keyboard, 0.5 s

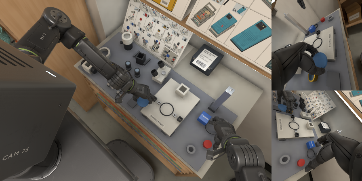R 255 713 141, -1 100 -1, 5 1 100, 81, tips 13 -10 103, 18 89 104, 3 90 105, -11 90 102, -24 88 86. L -6 814 322, -1 100 -1, -99 -1 12, 52, tips 13 -8 104, 20 -72 105, 5 -72 105, -8 -33 49, -18 -35 44. Base. Camera 883, -4 91 42, 100 5 0

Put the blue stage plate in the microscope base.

R> d1 s1 L> d86 f8 s23 q7 x15 ring -1 -2 -2
